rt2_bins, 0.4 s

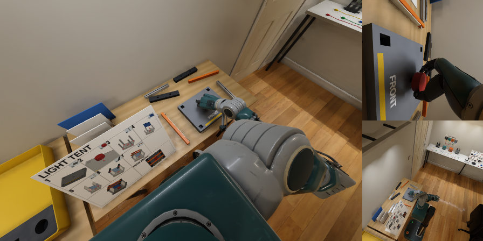R 347 -392 71, 43 -47 -77, 74 68 0, 51, tips 15 10 124, 24 77 125, 6 77 125, -10 43 56, -22 42 51. Base. Head -35 63. Camera 101 -41 662, 36 -26 -90, -58 -81 0

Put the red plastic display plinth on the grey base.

0 129 127 128 128 128 128 158 128 128 128 128 128 128 128 128 128 128 128 128 128 128 128 128 128 128 128 128
